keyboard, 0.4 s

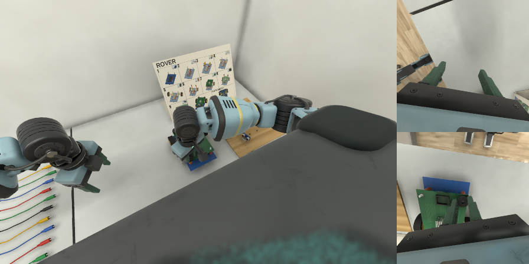R -33 527 267, 0 100 0, -67 0 -75, 23. L -308 459 165, 0 100 1, 1 -1 100, 78. Base. Camera 1370, 0 81 59, 100 0 0

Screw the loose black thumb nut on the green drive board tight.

R> a1 e49 x23
